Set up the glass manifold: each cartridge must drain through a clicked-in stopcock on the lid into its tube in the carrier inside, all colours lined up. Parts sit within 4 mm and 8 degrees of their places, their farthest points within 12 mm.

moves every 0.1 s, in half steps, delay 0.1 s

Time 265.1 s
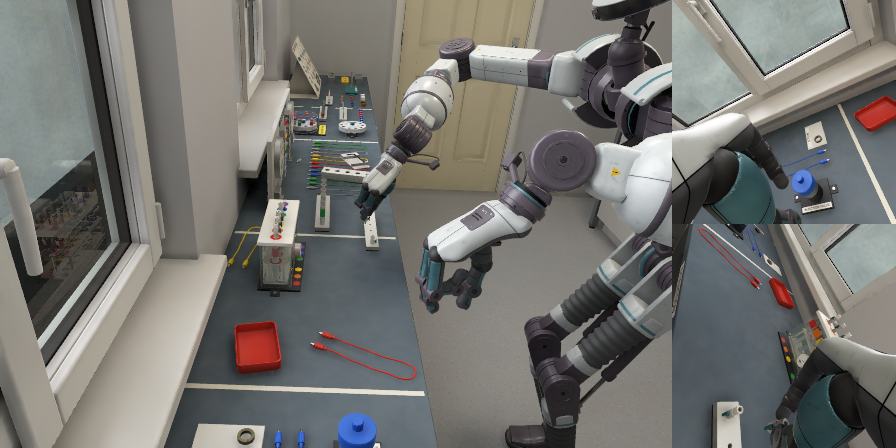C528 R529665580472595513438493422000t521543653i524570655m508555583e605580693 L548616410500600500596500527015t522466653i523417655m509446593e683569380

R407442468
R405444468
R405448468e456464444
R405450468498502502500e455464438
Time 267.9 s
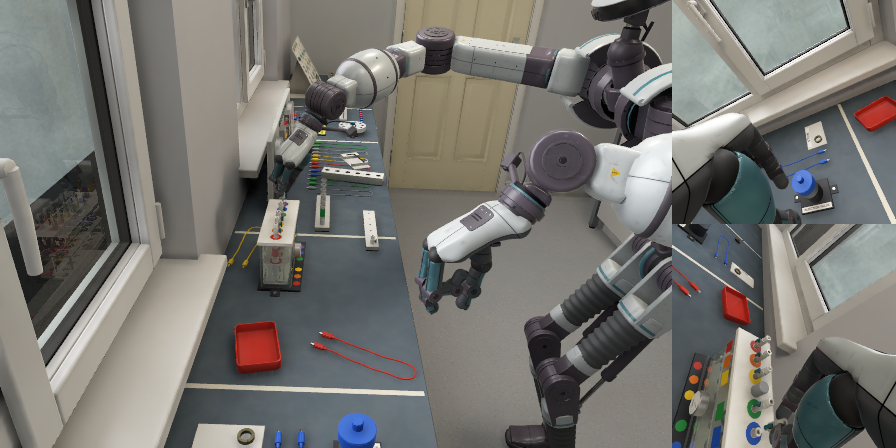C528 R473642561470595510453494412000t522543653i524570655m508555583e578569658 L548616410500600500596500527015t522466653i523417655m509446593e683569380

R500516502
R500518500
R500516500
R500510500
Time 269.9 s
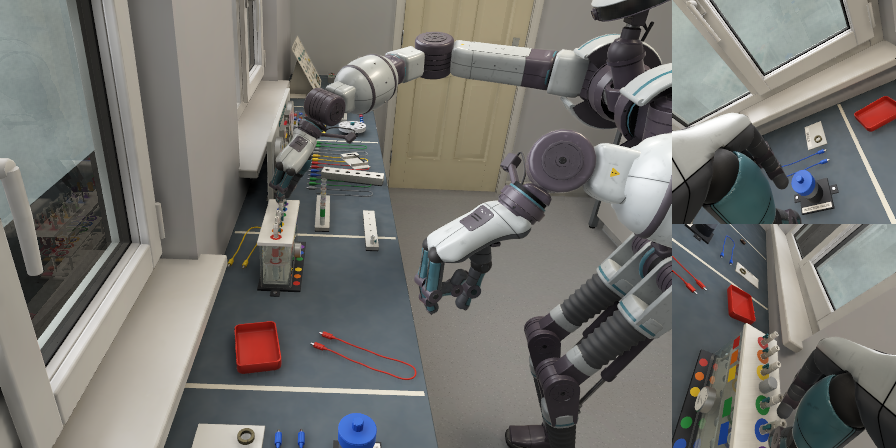C528 R473646561470595509454494411005t522540653i524575655m508555583e578572658 L548616410500600500596500527015t522466653i523417655m509446593e683569380

R500478512489500484500i499503500m500500506
R503496518485498477500m500499504
R499496520483498477500m500500503
R499500518485500479500m500500503
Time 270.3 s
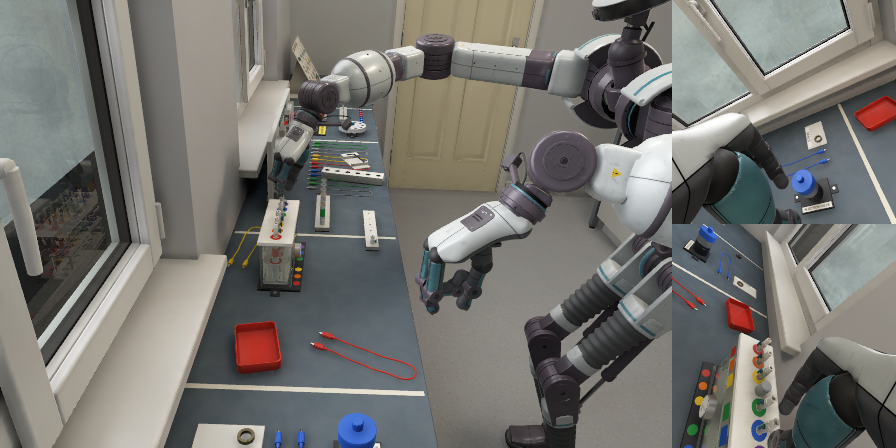C528 R474642564481598501454492411009t522537653i523580655m509553590e579573659 L548616410500600500596500527015t522466653i523417655m509446593e683569380

R501502514487500480500m500501502
R502500510489500484500
R500500506494500490500
R500500504496500494500
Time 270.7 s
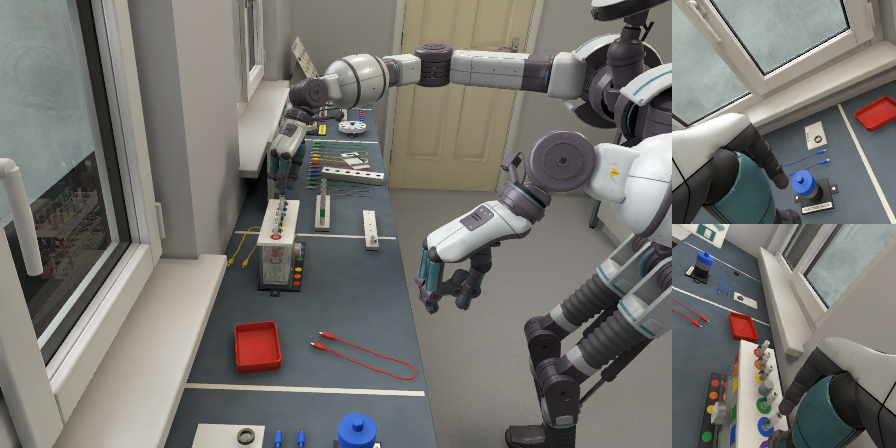C528 R474642566493599492453490412010t522537653i523580655m509554593e579579659 L548616410500600500596500527015t522466653i523417655m509446593e683569380

hold
hold
hold
R498508502502500500500
R496518504
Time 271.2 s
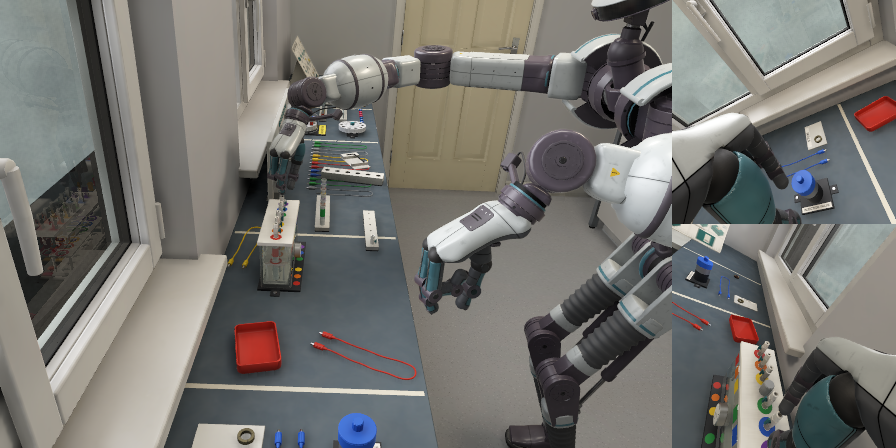C528 R474642566495599491453490412010t522537653i523579655m509554593e579580659 L548616410500600500596500527015t522466653i523417655m509446593e683569380

R496526504e500506496
R498528504
R500538504
R498548504
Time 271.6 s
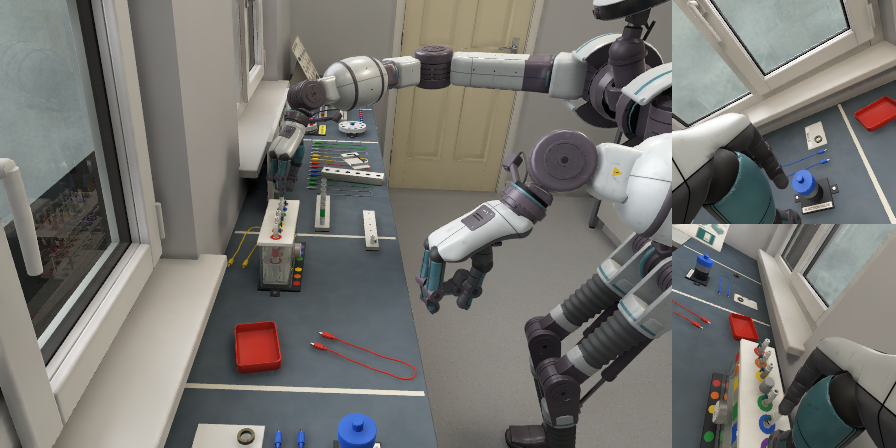C528 R474644567494599491453489412010t522537653i523580655m509554593e579581658 L549616410500600500596500527015t522466653i523417655m509446593e683568380

R498556504
R498564504
R498564506
Ri500502502
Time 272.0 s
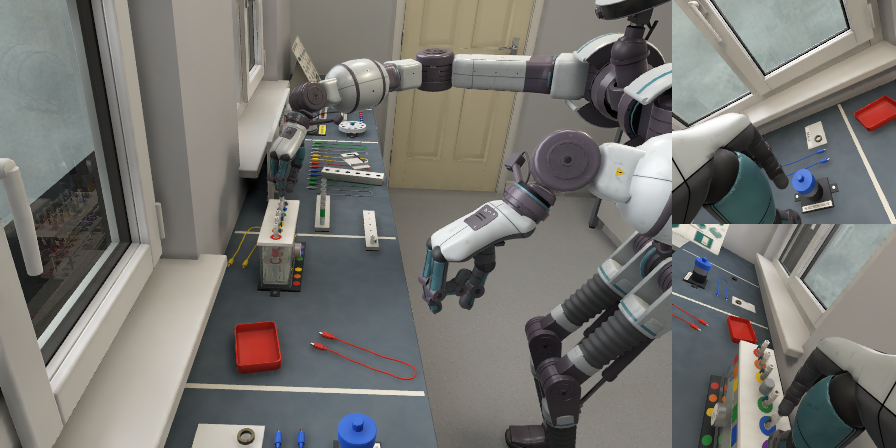C528 R474644566493599488453486413009t522537653i524578654m509554593e579583658 L549616410500600500596500527015t522466653i523417655m509446593e683568380

hold
Ri499503502
R498560504
R498546504
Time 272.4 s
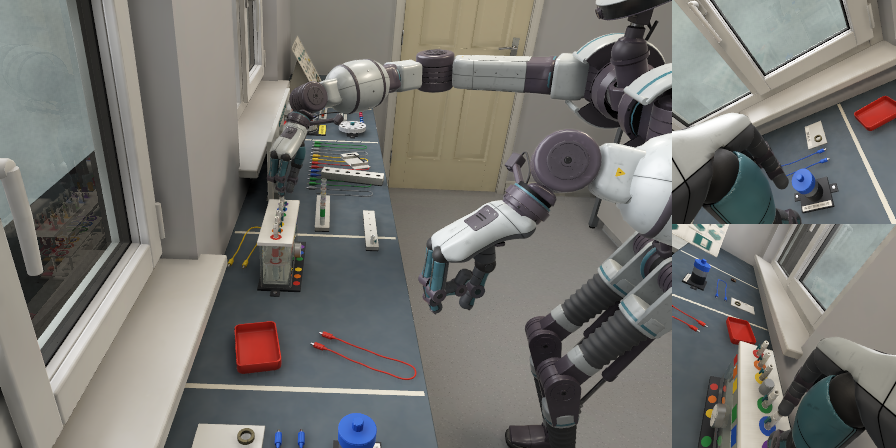C528 R474644566492599487453485413009t522537653i523578654m509554593e579584659 L550616410500600500596500527015t522466653i523417655m509446593e683569380

R498526504
R498500502i499503501e496470494
R504474502510502498500
R536464503510506504500i500502501
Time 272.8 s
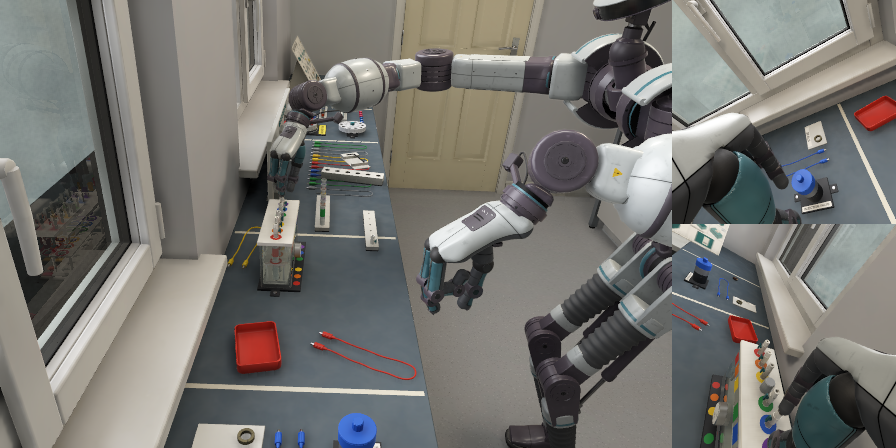C528 R474644567494599489453488413010t522537653i523580655m509554593e579582659 L549616410500600500596500527015t522466653i523417655m509446593e683569380

R574468505510508510500i500499500
R600506510510510510500i500498499e543448572
R603536512508510510500e543458564
R598560510506508508500e538474555
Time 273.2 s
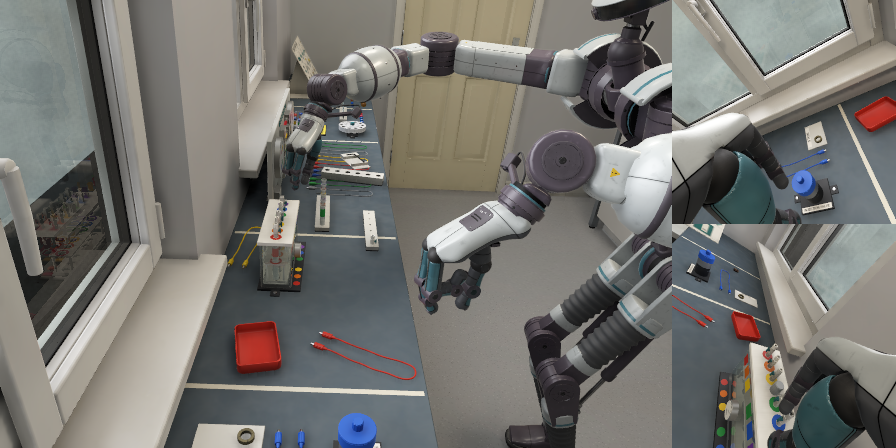C528 R487639568489599497449491415010t522537653i523580656m509554593e585571670 L548616410500600500596500527015t522466653i523417655m509446593e683569380

R592564508506508508500
R592568508508508506500
R594562508508508508500
R596564508508508508500
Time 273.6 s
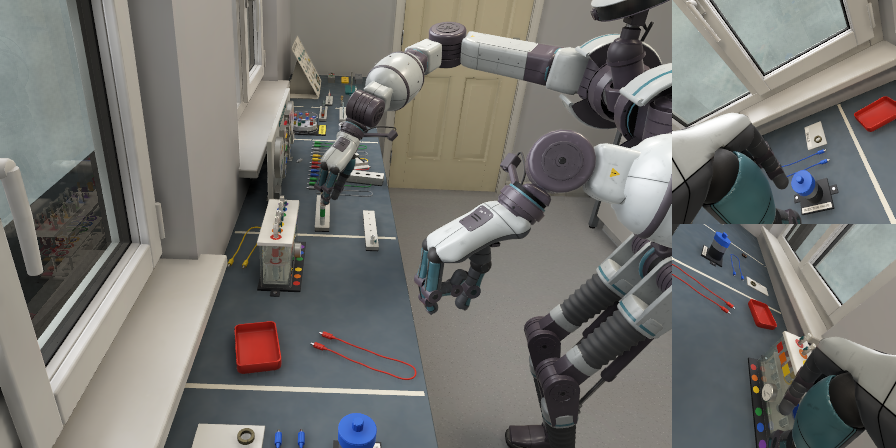C528 R507652570482598503444492417010t522537653i523580655m509554593e593568680 L548616410500600500596500527015t522466653i523417655m509446593e683569380

R592562508508508508500
R582558509508508508500
R574554505506506508500
R560546504506506506500e519544515
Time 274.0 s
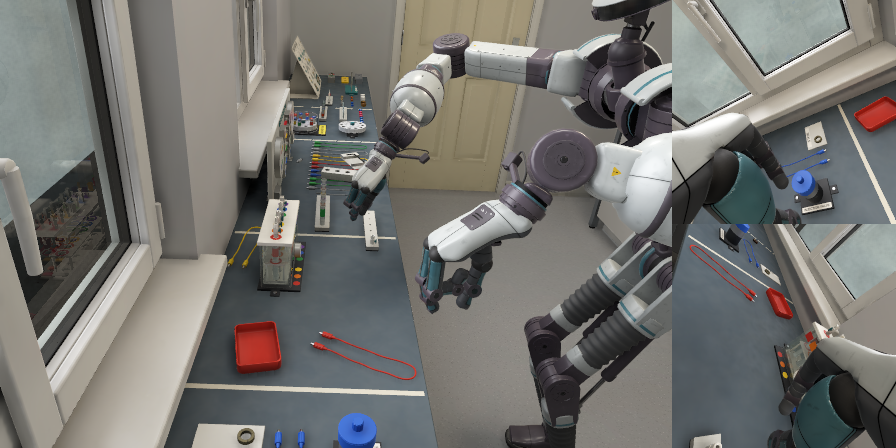C528 R526664572477597510440494420010t522537653i523580655m509554593e599579688 L548616410500600500596500527015t522466653i523417655m509446593e683569380

R546538504504506506500e512532508
R526532503e506524502
R512528500502500500500e502520498
R502514500502500500500
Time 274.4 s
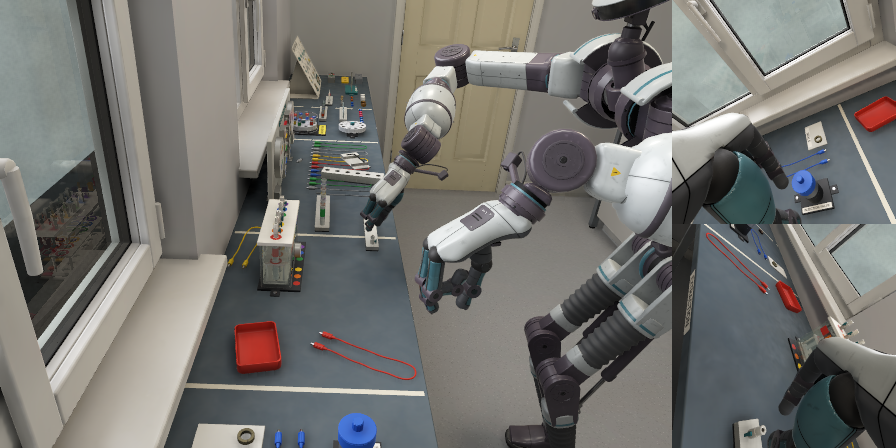C528 R536672573473595513437493423010t522537653i523580655m509554593e603587690 L548616410500600500596500527015t522466653i523417655m509446593e683569380

hold
hold
hold
R500514500
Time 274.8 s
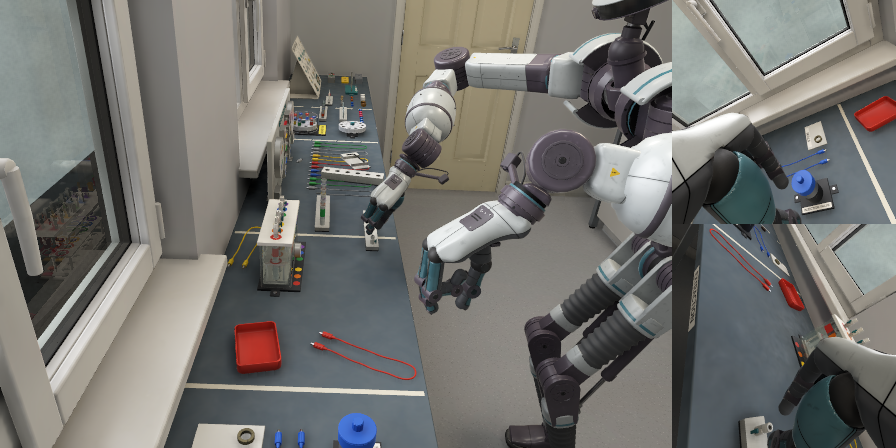C528 R537674573473595514437494423010t522537653i523580655m509554593e603588690 L548616410500600500596500527015t522466653i523417655m509446593e683568380

R498530498
R500536498
R500530500
R500520500
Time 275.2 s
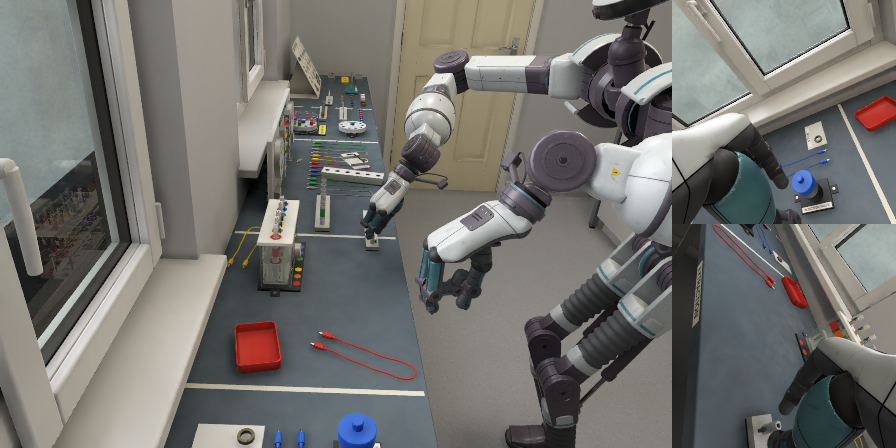C528 R536679573473595514437494423010t522537653i523580655m509554593e602591689 L548616410500600500596500527015t522466653i523417655m509446593e683568380

hold
hold
Rt499501500i500498500
Rt500505500i501495500
Ri501495500
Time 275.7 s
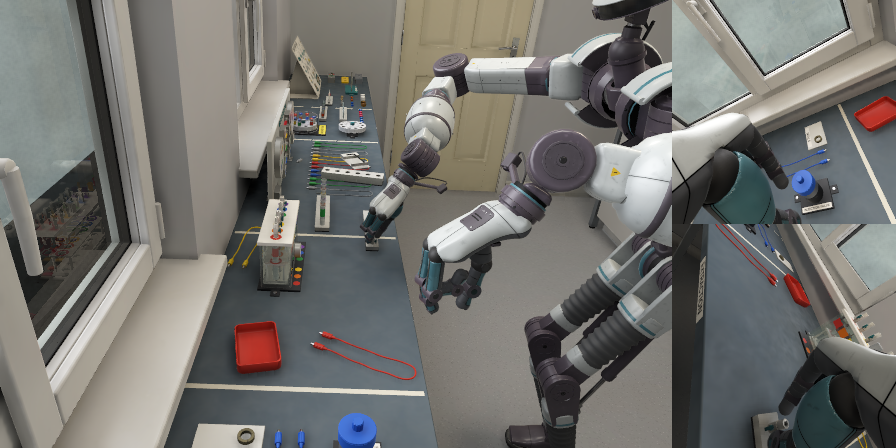C528 R536681573473595514437494423010t522537653i523579655m509554593e603593689 L548616410500600500596500527015t522466653i523417655m509446593e683568380

Rt500505500i501495500
Rt499504500i500495500
Rt499504500i500496500
Rt500502499i500497499
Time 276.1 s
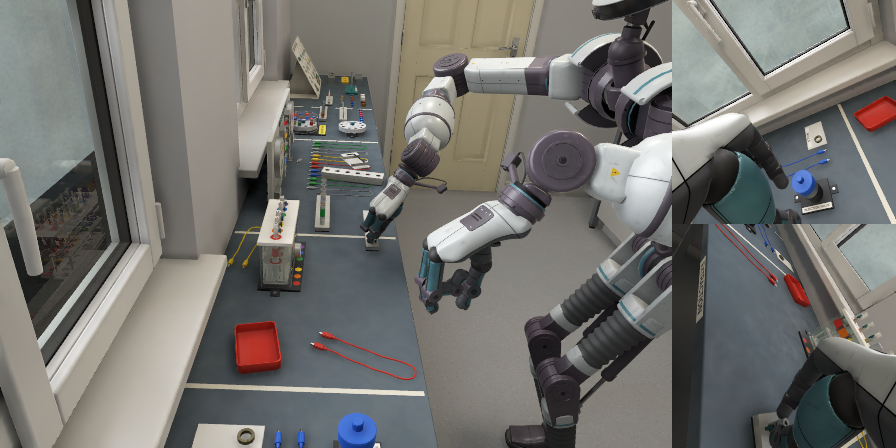C528 R536681573473595514437494423001t522542653i524574655m509554593e603593689 L548616410500600500596500527015t522466653i523417655m509446593e683568380

Rt501504498i501495498m500500496
Rt501503499i501496499
Rt501504499m500500496
Rm500500496
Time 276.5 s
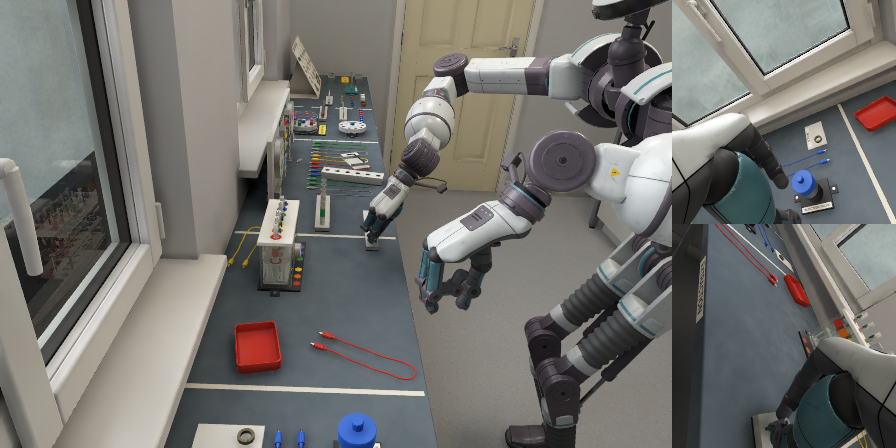C528 R536681573473595514437494423000t521544653i524571655m509554590e603593689 L548616410500600500596500527015t522466653i523417655m509446593e683568380

Rt500504499i500496499m500500496
Rm500500497
R500498500m500500498
R500488500m500500498
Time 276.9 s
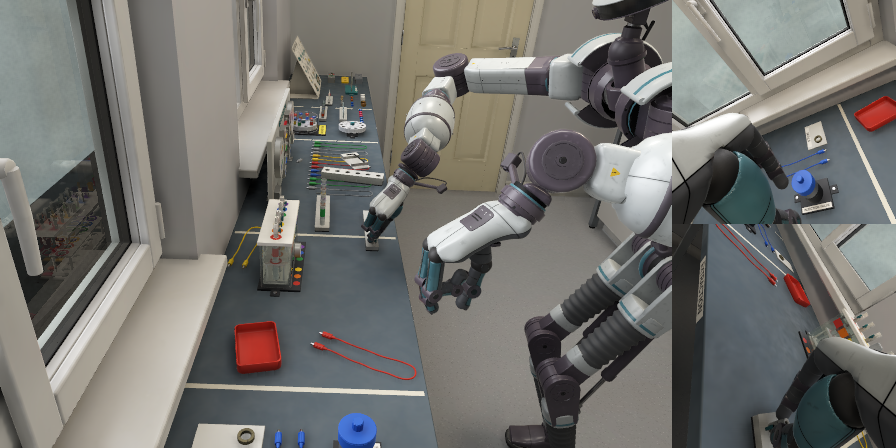C528 R536681573473595514437494423000t521544653i524571655m509555585e603593689 L548616410500600500596500527015t522466653i523417655m509446593e683568380

R498476500e496476504
R492462500
R480450499500500498500
R454440496
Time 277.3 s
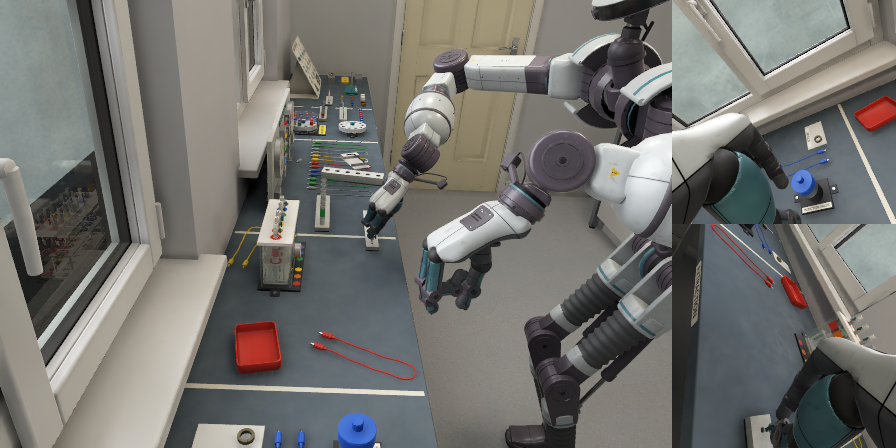C528 R536677573473595514437494423000t521544653i524571655m509555583e602589689 L548616410500600500596500527015t522466653i523417655m509446593e683569380

R430438495e475448481
R414438493e471444475
R410438494e469446467
R408440494e469452465
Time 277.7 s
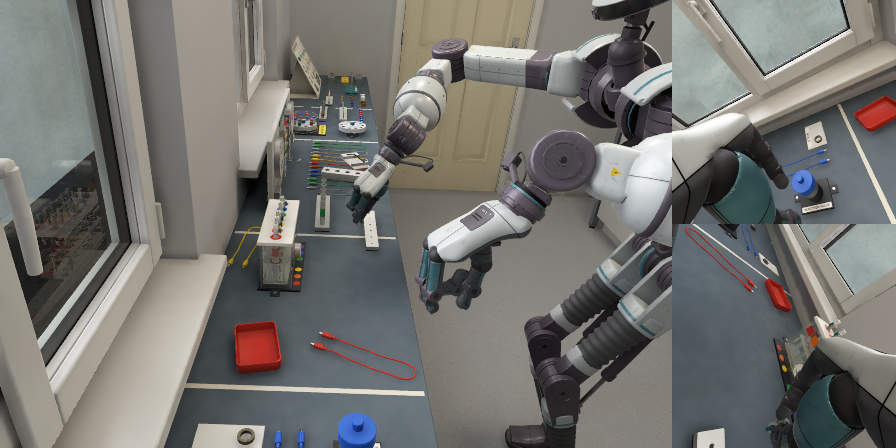C528 R525666572474595514437494423000t521544653i524571655m509555583e597579685 L548616410500600500596500527015t522466653i523417655m509446593e683569380

R406442494e468456461
R406444494e470460461
R404442494e470462457
R406448494e470468455
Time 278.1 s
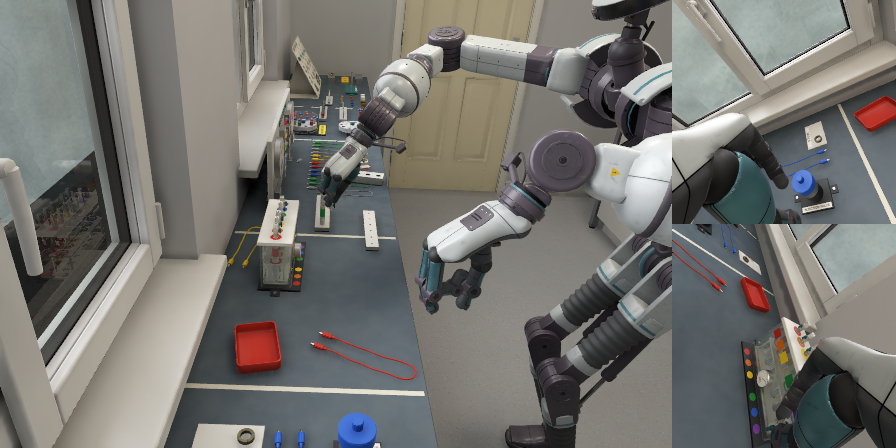C528 R503651571474596514437494423000t521544653i524571655m509555583e591569677 L548616410500600500596500527015t522466653i523417655m509446593e683569380

R406450494e470474453
R414456493e472480453
R422464495500502502500
R438478496
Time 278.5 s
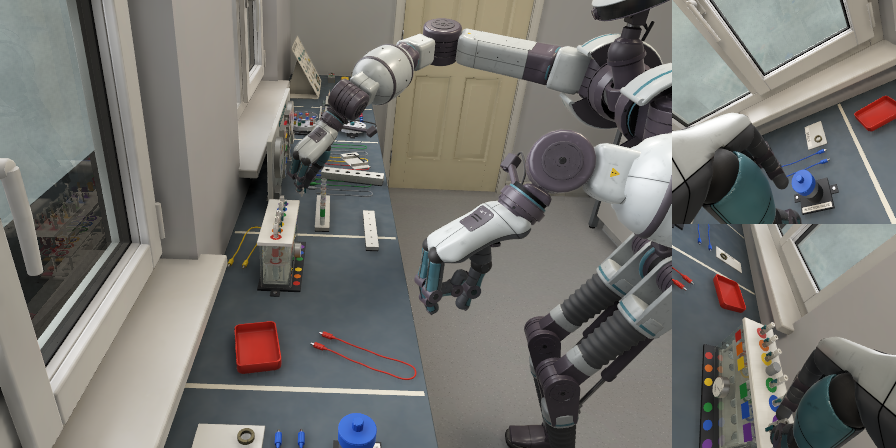C528 R483641570474596514437494423000t521544653i524571655m509555583e584563667 L548616410500600500596500527015t522466653i523417655m509446593e683569380

R454498498
R474510499
R492516500
hold
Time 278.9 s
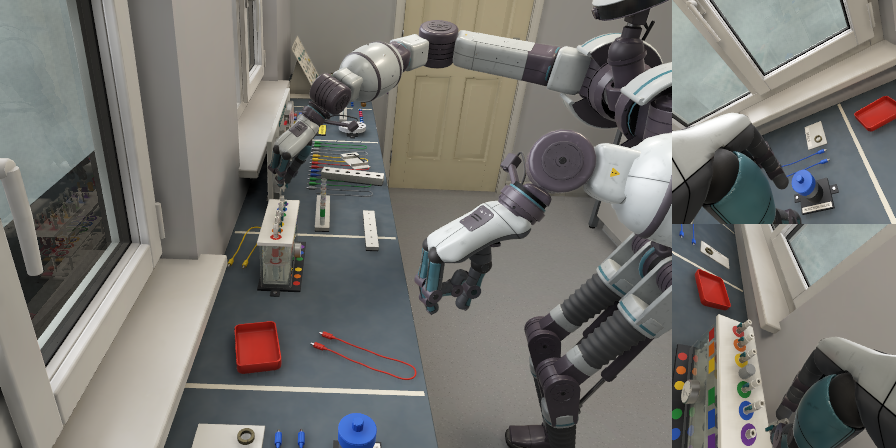C528 R473639569474596514436494423000t521544653i524571655m509555583e580565661 L548616410500600500596500527015t522466653i523417655m509446593e683569380

R502504500
hold
R500502500
hold
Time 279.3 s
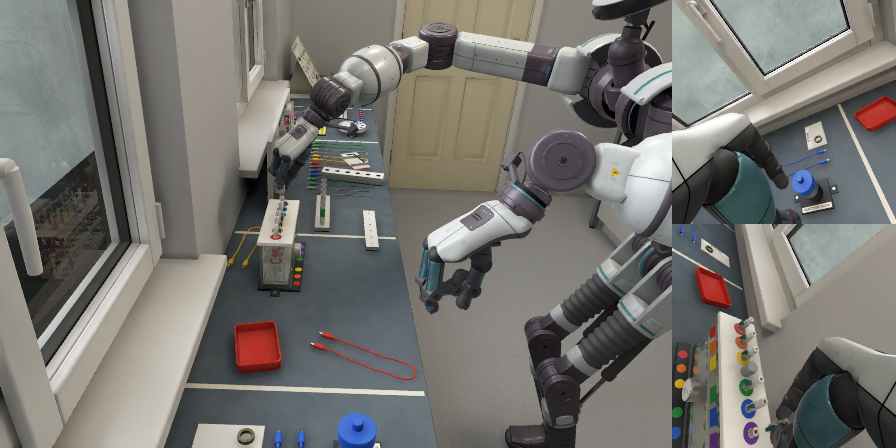C528 R473641569474595514436494423000t521544653i524571655m509555583e580565661 L548616410500600500596500527015t522466653i523417655m509446593e683569380

hold
R502504500496502502500
R504508500494502504500e504502510
R504514500496502506500
R502514500496502504500
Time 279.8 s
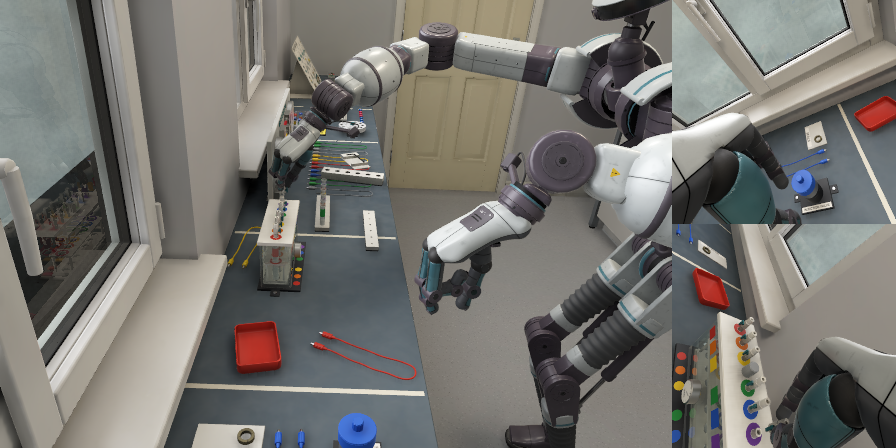C528 R473642569472595512436491424000t521544653i524571655m509555583e581566662 L548616410500600500596500527015t522466653i523417655m509446593e683569380

R502516498
R500516500
R500516500500500502500
R500516500
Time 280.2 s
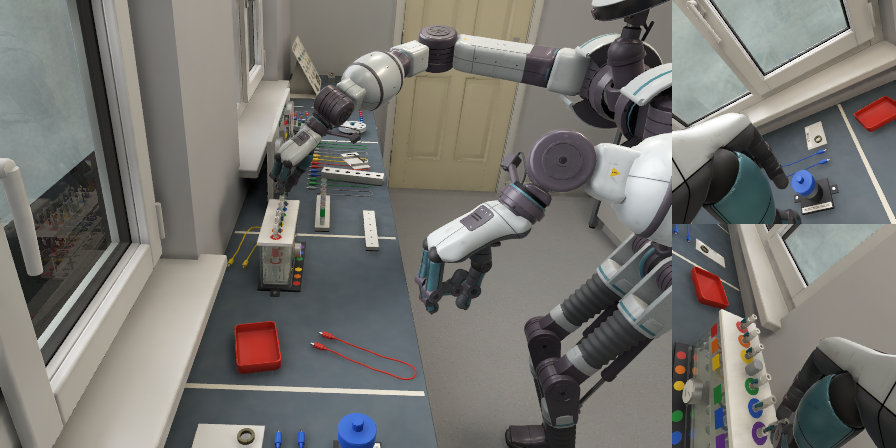C528 R473645569471595511435489425000t521544653i524571655m509555583e581568663 L548616410500600500596500527015t522466653i523417655m509446593e683569380

hold
hold
hold
Rt501502499i501498499
Rt501500500i500499500
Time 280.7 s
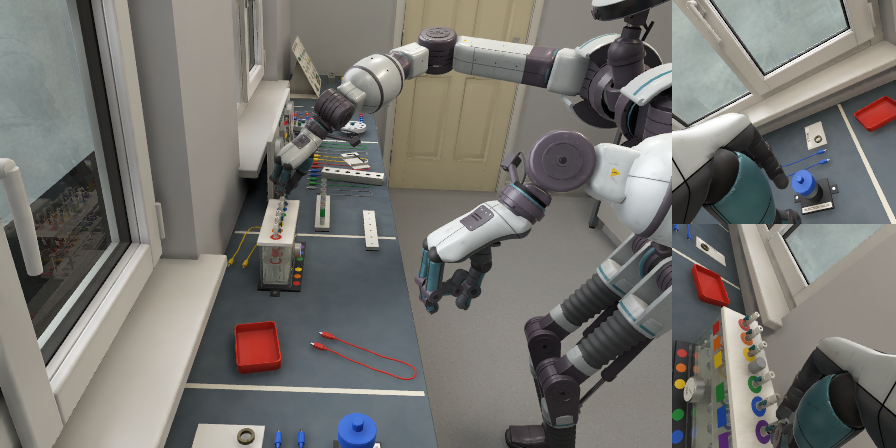C528 R473647569470595511435488425000t521544653i524571655m509555583e581569663 L548616410500600500596500527015t522466653i523417655m509446593e683569380

Rt500499500i500501500
hold
Rt500499500i500501500
Rt500499500i500502500
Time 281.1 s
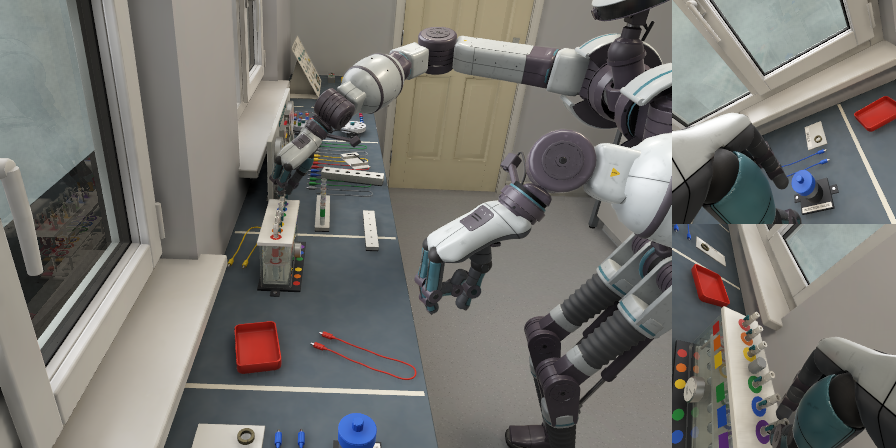C528 R473647569470595511435489425000t521543653i524572655m509555583e581569663 L548616410500600500596500527015t522466653i523417655m509446593e683569380

Rt500497500i500503500
Ri499504500m500500502
Rm500500503
hold
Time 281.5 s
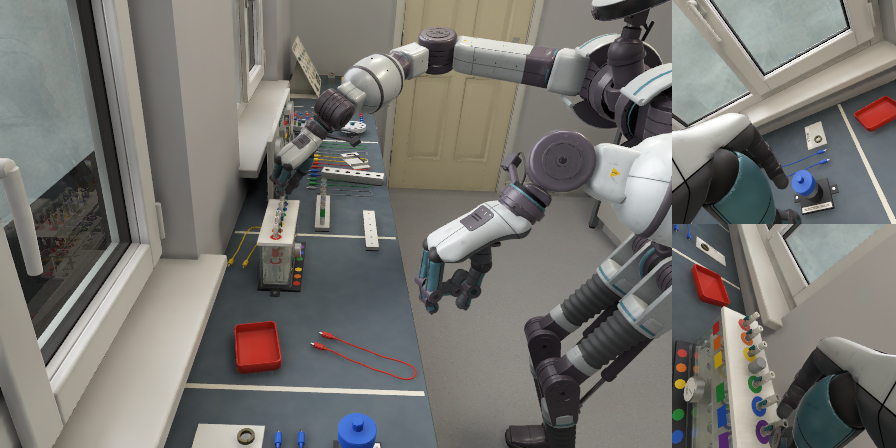C528 R473647569470595511435489425004t521540653i524575655m509555584e581569663 L548616410500600500596500527015t522466653i523417655m509446593e683569380

R500492500m500500503
R500476502m500500503
R502470506496500494500t500497501i500503500m500500503
R502478512489500486500m500500503
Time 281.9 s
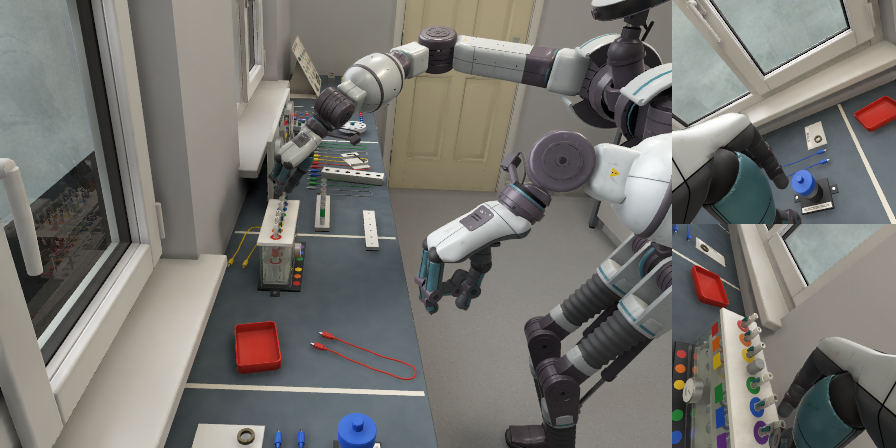C528 R473645569470595511435489425005t521540653i524576655m509554588e581568664 L548616410500600500596500527015t522466653i523417655m509446593e683569380

R503490516483500479500t500498500m500500503e504502508
R503498518481500477500m500500503
R501500518483500479500
R503504516485500483500
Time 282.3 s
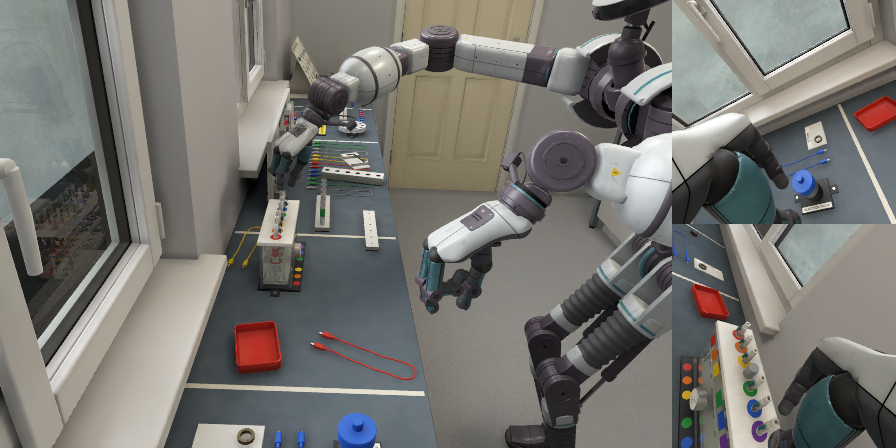C528 R474642571482598502434489426009t521537653i524579655m509554592e583569665 L548616410500600500596500527015t522466653i523417655m509446593e683569380

R502500512489500486500
R502500508492500490500
hold
hold
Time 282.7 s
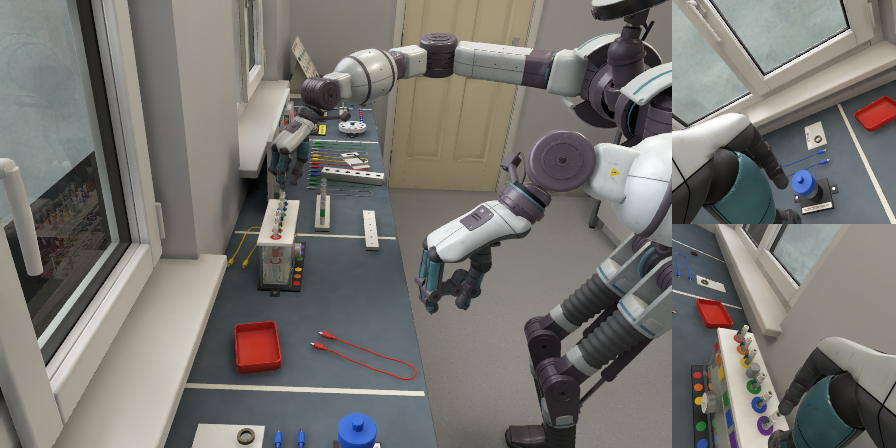C528 R475642574493599493433490427009t521537653i524579655m509554593e583574667 L548616410500600500596500527015t522466653i523417655m509446593e683569380

hold
R500500500
hold
R500504502
R500512502
R498522502
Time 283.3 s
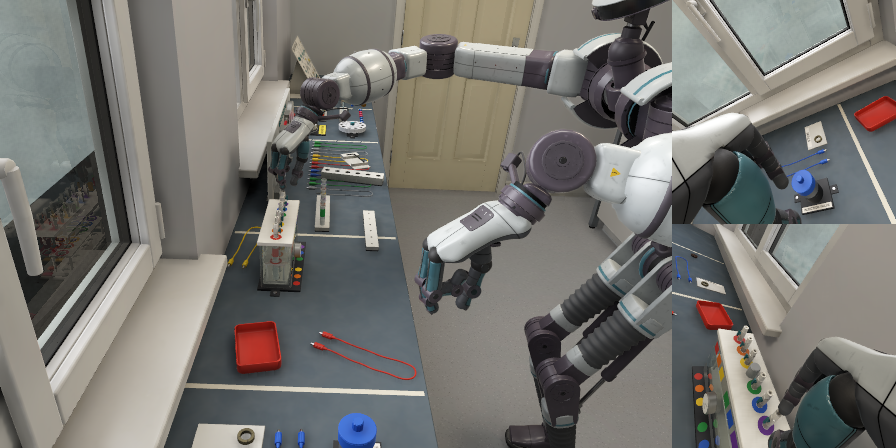C528 R475642574493599493433490427009t521537653i524579655m509554593e583574667 L548616410500600500596500527015t522466653i523417655m509446593e683569380

R498526500
R500534500
R502544502e498512496
R500552504
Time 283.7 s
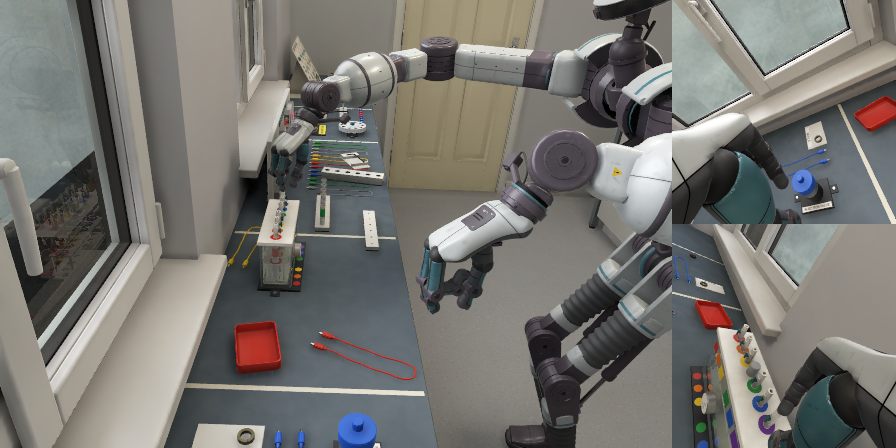C528 R475644574491599491433488427009t521537653i523578655m509554593e584576667 L549616410500600500596500527015t522466653i523417655m509446593e683568380

R500558502
R500562502i499503501
Ri499504501
hold
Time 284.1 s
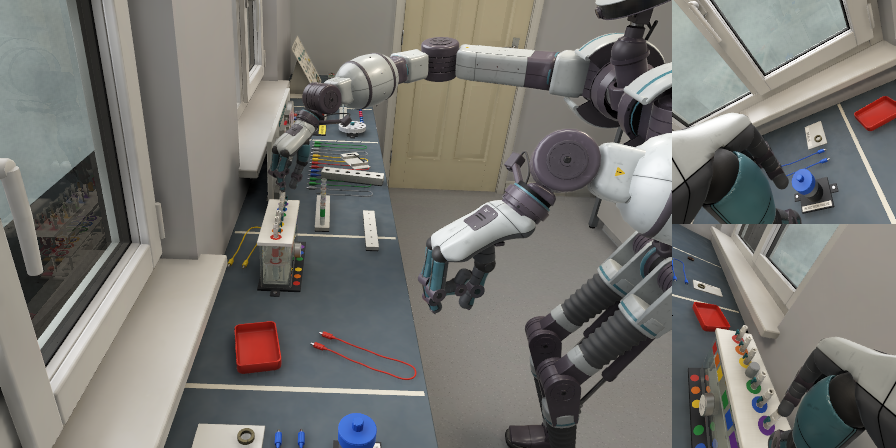C528 R475644574490599490433485427008t521537653i524577654m509554593e584577667 L549616410500600500596500527015t522466653i523417655m509446593e683568380

Ri499505502
hold
R502552502i499506503
R502536502
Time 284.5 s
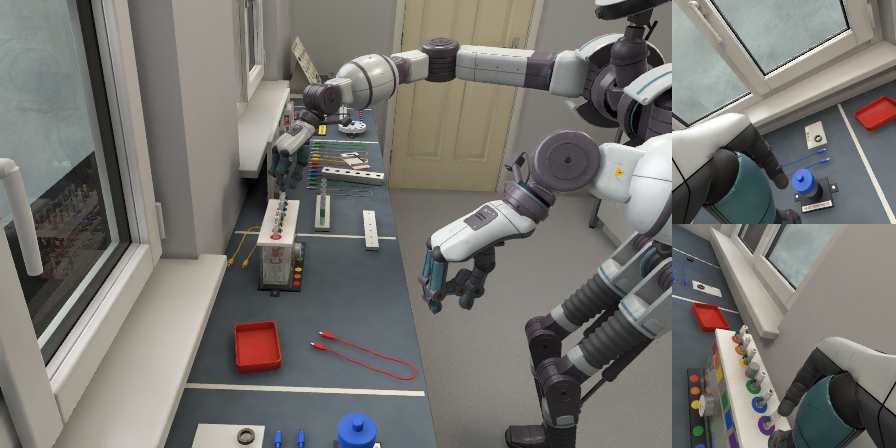C528 R475644574489599489433485427008t521537653i524577654m509554593e584577668 L549616410500600500596500527015t522466653i523417655m509446593e683569380

R500512502i499506502
R498486502506502492500i499506502e494472492
R503460516506510494500
R514438541504520500500
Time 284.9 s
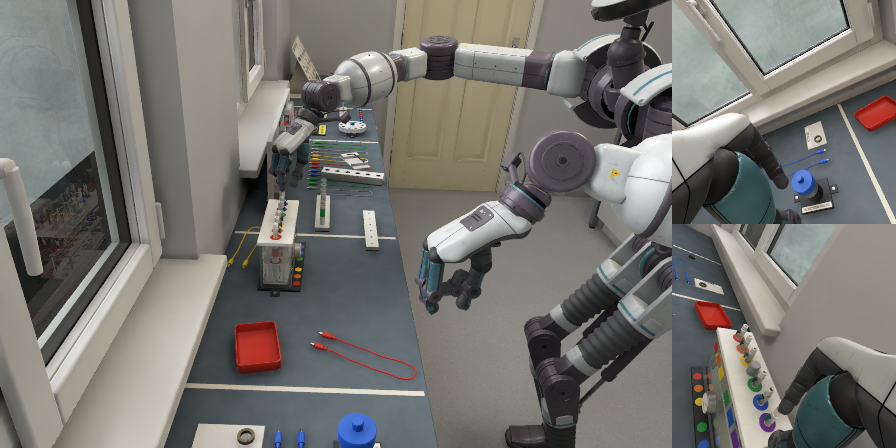C528 R475643575493599491432489428011t521537653i523583656m509554593e584575668 L548616410500600500596500527015t522466653i523417655m509446593e683569380

R529442571504526502500i500497499
R538462593502528500500i501496498e553448566
R538480601502528500500
R536490603502526500500i500499499
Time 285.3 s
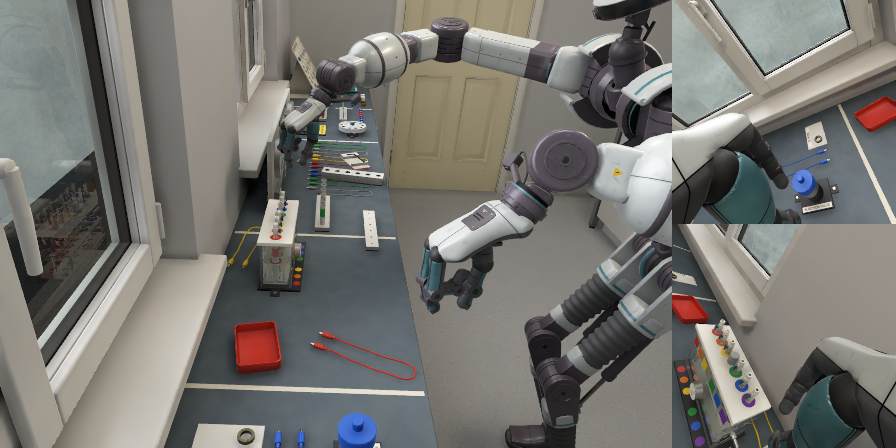C528 R481632590490599495419489442010t521537653i523580655m509554593e592564678 L549615410500600500596500527015t522466653i523417655m509446593e683569380

R536506601502524500500
R534514599502524500500e560492560
R536526599502524500500
R536534597504526500500
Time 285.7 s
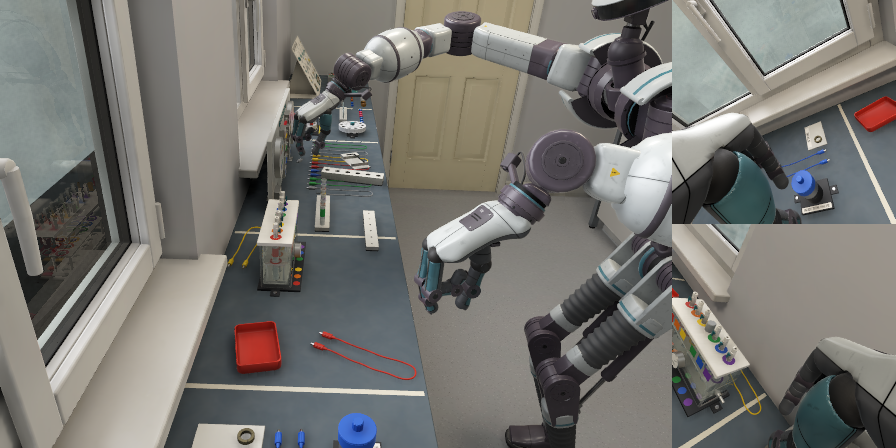C528 R489633611489599498410489457010t521537653i523580655m509554593e605560692 L548616410500600500596500527015t522466653i523417655m509446593e683569380

R534538591504526500500
R529536579502524500500e545512536
R525532565502522500500e535508527
R518528551502518500500
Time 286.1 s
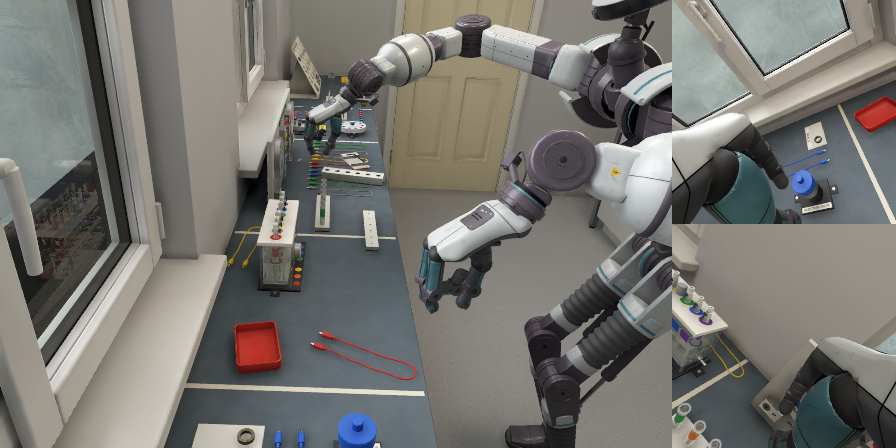C528 R496640630489599501404489474010t521537653i523580655m509554593e616563702 L548616410500600500596500527015t522466653i523417655m509446593e683569380

R513526531502512500500
R505522516
R502518504
R500512500
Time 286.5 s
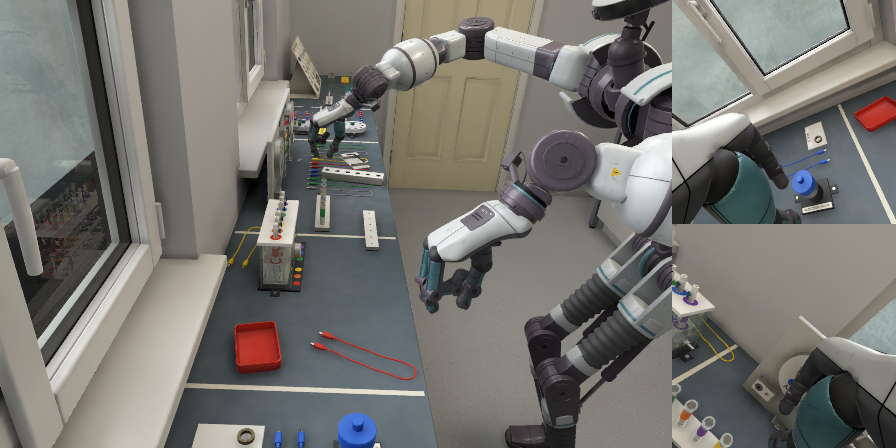C528 R498645636489599503402489481010t521537653i523580655m509554593e620565705 L548616410500600500596500527015t522466653i523417655m509446593e683569380

hold
hold
hold
R500500500t500498500i500502501m500500501
Rt500488503i500514503m499501512
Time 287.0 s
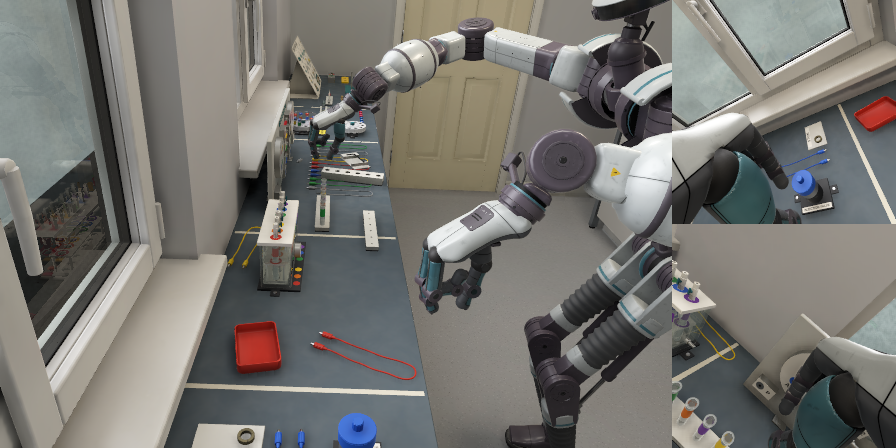C528 R498646636489599503402489481010t521537653i523580655m509554593e620566705 L548616410500600500596500527015t522466653i523417655m509446593e683569380

Rt500470503i504532503m498518542
Rt500460500i508539499m498551556
Rt500463496i508533496m501565544
Ri507519496m502554518
